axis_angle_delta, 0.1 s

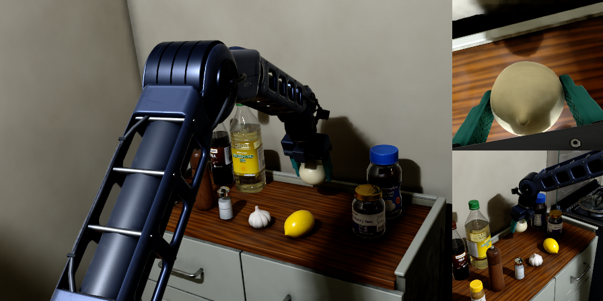R 710 712 86, 24 24 -94, 71 -71 0, 73. Camera 320 -448 643, 14 92 -36, 98 -19 -11

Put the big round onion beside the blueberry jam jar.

position: 0.0 -0.1 0.3; rotation: 0.03 -0.98 -0.19 0.1; gripper: 6.3
